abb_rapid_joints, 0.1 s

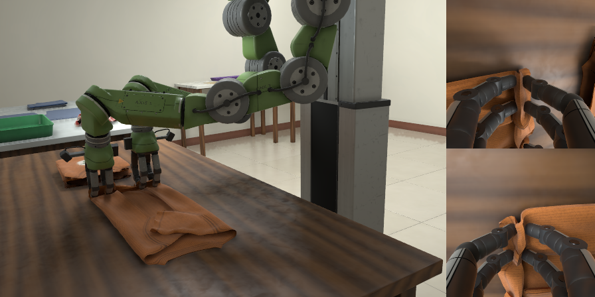R joints -13 -24 61 73 125 142 38, 437 -118 800, 1 0 -100, -17 98 0, 6, tips 18 -10 147, 18 12 147, -18 7 148, -18 -16 147. L joints -24 13 52 32 50 -102 152, 566 -99 807, 6 -37 -93, 11 -92 37, 3, tips 18 8 147, 18 -11 146, -18 -10 147, -18 11 147. Torso joints 659. Base. Camera 592 994 1156, -32 -92 -24, -94 34 -5
T_ROB_R: MoveAbsJ [-12.8,-23.7,61.1,72.9,124.7,141.6,37.6], vmax, fine, tool0;
T_ROB_R: g_MoveTo 6.2;
T_ROB_R: Set_thumb [18.5,-10.0,147.2];
T_ROB_R: Set_index [18.4,12.2,147.1];
T_ROB_R: Set_middle [-18.4,6.8,147.6];
T_ROB_R: Set_ring [-18.4,-16.1,147.1];
T_ROB_L: MoveAbsJ [-23.6,12.8,51.6,32.4,49.8,-102.1,152.4], vmax, fine, tool0;
T_ROB_L: g_MoveTo 3.2;
T_ROB_L: Set_thumb [17.9,7.7,147.0];
T_ROB_L: Set_index [18.4,-11.5,146.1];
T_ROB_L: Set_middle [-18.4,-9.6,146.6];
T_ROB_L: Set_ring [-18.4,10.5,146.8];
Set_torso [658.9];
Set_base [0.0,0.0,0.0];

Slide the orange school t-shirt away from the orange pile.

T_ROB_R: MoveAbsJ [-12.6,-23.8,61.2,72.8,124.8,142.0,37.3], vmax, fine, tool0;
T_ROB_R: g_MoveTo 0.0;
T_ROB_R: Set_thumb [18.5,8.0,138.2];
T_ROB_R: Set_index [18.4,-13.8,134.1];
T_ROB_R: Set_middle [-18.4,-18.2,133.6];
T_ROB_R: Set_ring [-18.4,10.9,135.1];
T_ROB_L: MoveAbsJ [-23.5,12.3,52.1,32.6,50.0,-102.4,152.6], vmax, fine, tool0;
T_ROB_L: g_MoveTo 0.0;
T_ROB_L: Set_thumb [18.1,-9.9,137.9];
T_ROB_L: Set_index [18.4,11.9,134.8];
T_ROB_L: Set_middle [-18.4,15.8,133.5];
T_ROB_L: Set_ring [-18.4,-13.3,134.1];
Set_base [0.0,0.1,0.0];
